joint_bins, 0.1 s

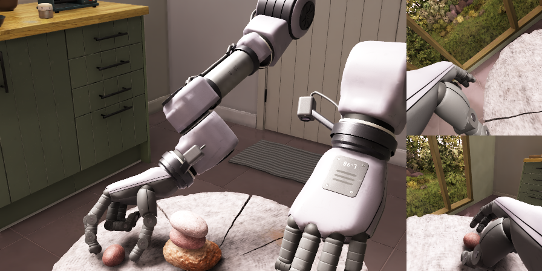R joints 19 5 53 135 24 -71, 629 -278 820, 62 21 -76, 45 -88 12, 46, tips 15 16 124, 23 77 125, 5 78 125, -11 40 66, -27 38 60. L joints 27 -13 63 164 53 -172, 624 29 917, 0 0 -100, -100 0 0, 96, tips 15 12 123, 26 -105 124, 5 -106 125, -16 -106 122, -40 -102 103. Torso joints 608. Camera 1024 187 1253, -73 -56 -39, -60 80 0

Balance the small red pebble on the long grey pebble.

128 128 128 128 128 128 119 128 129 128 128 127 128 128 127 128 128 128 128 128 128 128 128 128 128 128 128 128 255 128 128 128 128 128 128 128 128 128 128 128 128 128 128 128 128
